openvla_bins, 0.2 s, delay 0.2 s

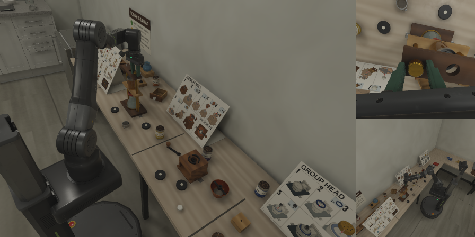R -258 -278 1351, -8 77 63, -76 -46 47, 36. Base. Camera 982, 7 -77 -64

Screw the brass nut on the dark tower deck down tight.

128 128 128 128 124 125 84 128 128 128
